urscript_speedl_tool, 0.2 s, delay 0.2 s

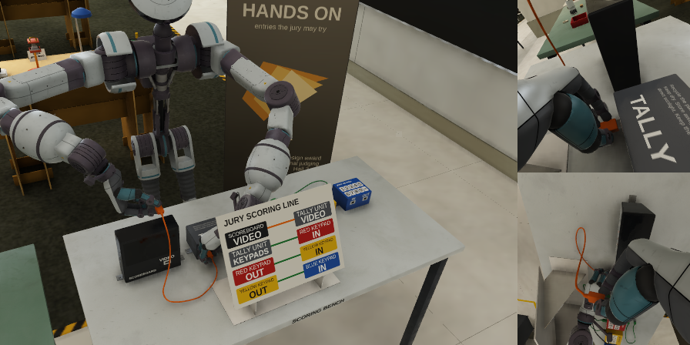R -267 956 1124, 98 22 -2, -22 98 4, 0, tips 23 43 153, 24 71 155, 9 55 82. L -101 1220 1190, -14 97 19, 81 1 58, 12, tips 21 -39 154, 30 -74 156, 5 -69 155. Base. Camera 1268, 3 58 81, 100 -6 0

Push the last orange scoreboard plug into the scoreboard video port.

speedl(in_tool([0.000, 0.000, 0.000, 0.00, 0.00, 0.00]), a=5) # right
rq_move(255) # right
set_thumb([0.000, 0.000, 0.000]) # right
set_index([0.000, 0.000, 0.000]) # right
set_middle([0.000, 0.000, 0.000]) # right
speedl(in_tool([0.000, 0.000, 0.000, 0.00, 0.00, 0.00]), a=5) # left
rq_move(255) # left
set_thumb([0.002, -0.027, -0.011]) # left
set_index([-0.001, 0.014, -0.009]) # left
set_middle([0.001, 0.013, -0.001]) # left
set_base([0.000, 0.000, 0.00])
